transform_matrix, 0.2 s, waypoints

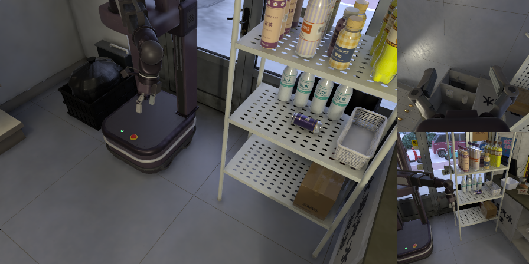R 500 506 240, 30 -1 -95, -94 -16 -29, 70. Camera 1052 1093 912, -59 -39 -71, -56 83 0
matrix: 0.145 -0.943 0.300 0.500 -0.988 -0.157 -0.015 0.506 0.061 -0.294 -0.954 0.240; gripper: 0.070

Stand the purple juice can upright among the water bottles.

matrix: 0.390 -0.853 0.346 0.446 -0.906 -0.423 -0.022 0.507 0.165 -0.305 -0.938 0.244
